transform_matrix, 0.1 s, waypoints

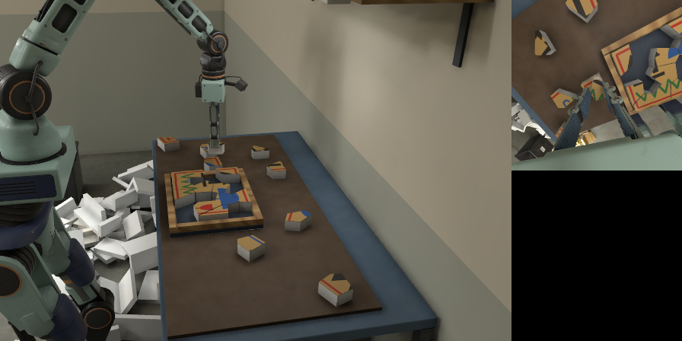R 482 202 121, 0 1 -100, -19 -98 -1, 30. Base. Camera 320 -1149 683, 18 88 -44, 98 -20 1
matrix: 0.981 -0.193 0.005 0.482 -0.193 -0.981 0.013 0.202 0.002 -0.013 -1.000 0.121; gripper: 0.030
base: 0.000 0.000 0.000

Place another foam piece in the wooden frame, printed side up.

matrix: 0.922 0.387 -0.005 0.426 0.387 -0.922 0.006 0.103 -0.002 -0.008 -1.000 0.113; gripper: 0.027
